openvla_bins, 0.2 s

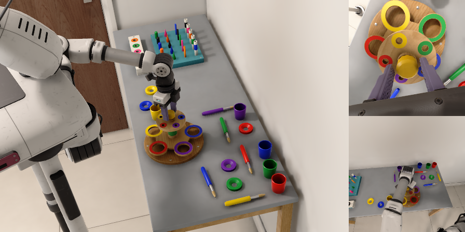R -17 -11 1773, 10 73 68, 51 -62 60, 45. Base. Camera 1334, -10 -74 -67

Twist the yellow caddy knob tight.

128 128 128 128 124 126 65 128 128 128
